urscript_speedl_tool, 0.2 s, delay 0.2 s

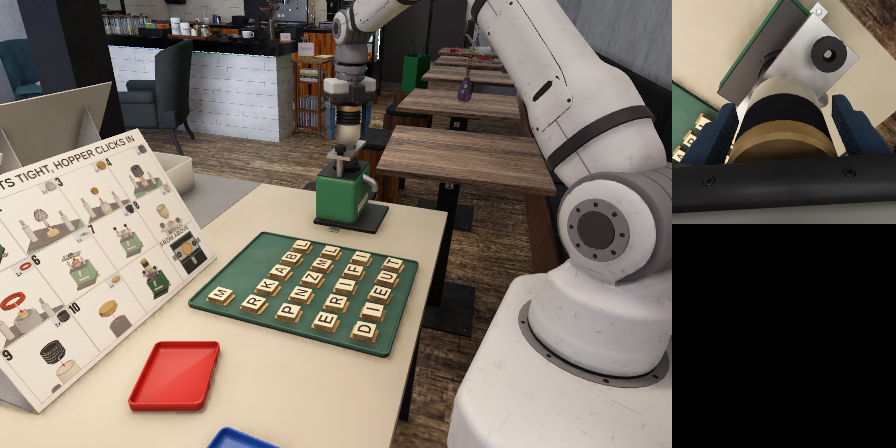R 35 281 1012, 0 100 1, 90 0 44, 78. Base. Camera 500, 1 46 89, 100 -2 0

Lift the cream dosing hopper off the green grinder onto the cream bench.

speedl(in_tool([0.000, 0.000, 0.000, 0.00, 0.00, 0.00]), a=5)
rq_move(146)
set_base([0.000, 0.000, 0.00])
